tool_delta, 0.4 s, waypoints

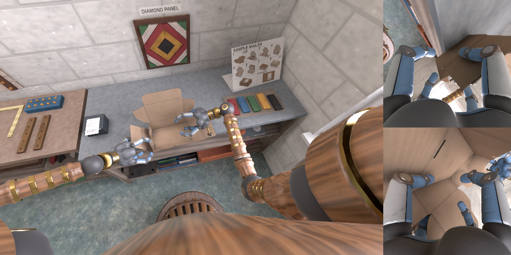R -58 808 496, -89 45 -7, -45 -89 -3, 92, tips 0 -54 179, 56 0 179, 0 58 179, -68 0 179. L -267 809 344, 48 67 56, -68 -11 72, 84, tips 0 52 179, 51 0 178, 0 -51 179, -51 0 178. Base. Camera 1693, 0 86 51, 100 0 0

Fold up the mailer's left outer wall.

R504497509491501501501t500498500i500500500m500500500r501500500 L520495485527518539519t500509501i507500500m500492500r493500500 B500500500
